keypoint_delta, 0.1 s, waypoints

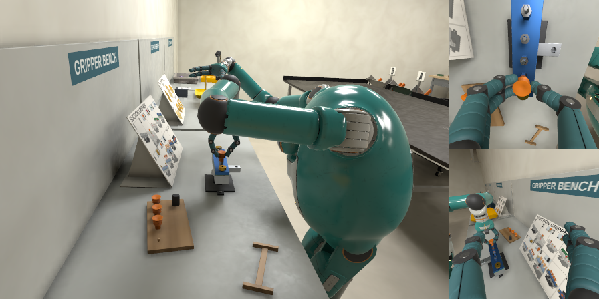R -68 156 1318, -41 13 -90, -91 -4 41, 126, tips 0 -75 146, 12 74 147, -12 74 147. L 13 383 1000, -4 100 -4, 100 5 7, 20, tips 0 18 145, 12 -18 146, -12 -20 146. Base. Camera 536, 2 35 94, 100 -5 0

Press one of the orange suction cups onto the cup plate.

R500500500499501499500500500 L500498500504501500495500500t500501500i500498500m500498500 B499500500
